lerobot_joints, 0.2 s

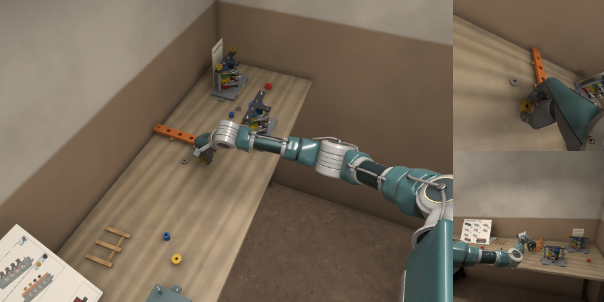R joints 49 38 -40 60 29 -61 41, 703 -374 20, 1 0 -100, 89 -45 1, 11, tips 15 30 124, 15 67 125, 6 44 69, -10 40 60, -21 40 55. Torso joints 751. Base. Camera 318 313 924, 27 -62 -74, -92 -40 0
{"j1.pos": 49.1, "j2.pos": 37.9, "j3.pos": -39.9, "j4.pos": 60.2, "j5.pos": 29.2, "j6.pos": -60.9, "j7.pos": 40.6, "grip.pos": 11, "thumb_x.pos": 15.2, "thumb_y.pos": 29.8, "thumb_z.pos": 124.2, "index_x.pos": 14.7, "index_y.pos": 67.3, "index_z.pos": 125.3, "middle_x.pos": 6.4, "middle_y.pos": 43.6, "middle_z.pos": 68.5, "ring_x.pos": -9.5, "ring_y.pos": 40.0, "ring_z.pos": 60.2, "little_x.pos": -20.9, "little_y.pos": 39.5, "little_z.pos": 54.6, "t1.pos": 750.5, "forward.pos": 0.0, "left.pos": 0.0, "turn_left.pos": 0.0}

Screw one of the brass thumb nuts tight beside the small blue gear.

{"j1.pos": 49.3, "j2.pos": 38.4, "j3.pos": -39.7, "j4.pos": 61.2, "j5.pos": 29.6, "j6.pos": -61.8, "j7.pos": 40.2, "grip.pos": 0, "thumb_x.pos": 16.1, "thumb_y.pos": 42.9, "thumb_z.pos": 120.4, "index_x.pos": 16.4, "index_y.pos": 55.0, "index_z.pos": 122.3, "middle_x.pos": 6.3, "middle_y.pos": 43.6, "middle_z.pos": 66.0, "ring_x.pos": -9.5, "ring_y.pos": 40.5, "ring_z.pos": 57.6, "little_x.pos": -20.8, "little_y.pos": 40.1, "little_z.pos": 52.8, "t1.pos": 750.6, "forward.pos": 0.1, "left.pos": 0.0, "turn_left.pos": 0.0}
